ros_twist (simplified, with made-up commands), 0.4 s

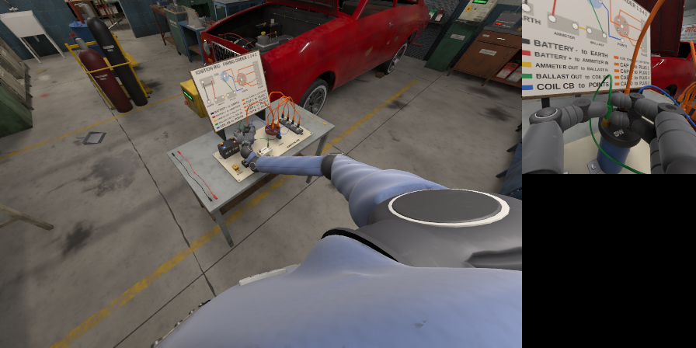R 1053 -352 980, 94 -31 -9, -30 -95 12, 3, tips 0 -14 157, 15 11 160, -15 12 160. Base. Camera 122 -38 1722, 56 -26 -79, -43 -90 0

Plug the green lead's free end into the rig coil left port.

twist: {linear: {x: 0.002, y: 0.003, z: 0.015}, angular: {x: 0.00, y: 0.00, z: 0.00}}
gripper: {position: 0.000}
thumb: {thumb_x: 0.000, thumb_y: -0.013, thumb_z: 0.009}
index: {index_x: 0.000, index_y: 0.013, index_z: 0.009}
middle: {middle_x: 0.000, middle_y: 0.012, middle_z: 0.008}
cmd_vel: {linear: {x: 0.000, y: 0.000}, angular: {z: 0.000}}
